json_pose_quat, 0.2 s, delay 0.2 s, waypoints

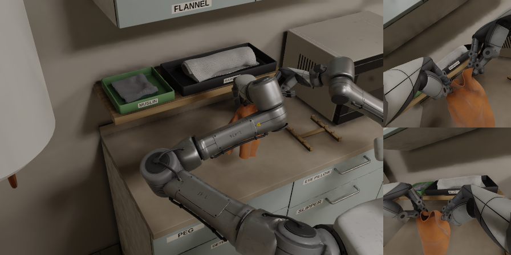R 679 52 297, -5 74 -67, 97 19 14, 0, tips 18 46 134, 26 53 136, 8 52 136, -12 51 132. L 662 140 298, 40 -4 -92, -92 -7 -39, 0, tips 18 -45 134, 27 -55 136, 9 -54 136, -11 -51 132. Base. Camera -330 543 996, 78 -18 -61, -23 -97 -1
{"right": {"position": [0.679, 0.052, 0.297], "rotation": [0.269, -0.558, -0.724, -0.304], "gripper": 0.000, "thumb": [0.018, 0.046, 0.134], "index": [0.026, 0.053, 0.136], "middle": [0.008, 0.052, 0.136], "ring": [-0.012, 0.051, 0.132]}, "left": {"position": [0.662, 0.140, 0.298], "rotation": [0.123, -0.713, 0.671, -0.161], "gripper": 0.000, "thumb": [0.018, -0.045, 0.134], "index": [0.027, -0.055, 0.136], "middle": [0.009, -0.054, 0.136], "ring": [-0.011, -0.051, 0.132]}, "base": [0.000, 0.000, 0.000]}

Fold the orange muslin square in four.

{"right": {"position": [0.694, 0.052, 0.327], "rotation": [0.260, -0.477, -0.806, -0.234], "thumb": [0.023, 0.084, 0.112], "index": [0.018, 0.029, 0.123], "middle": [0.005, 0.039, 0.128], "ring": [-0.012, 0.052, 0.132]}, "left": {"position": [0.662, 0.140, 0.294], "rotation": [0.138, -0.690, 0.688, -0.176], "thumb": [0.023, -0.082, 0.113], "index": [0.018, -0.030, 0.123], "middle": [0.005, -0.040, 0.128]}, "base": [-0.001, 0.000, 0.000]}
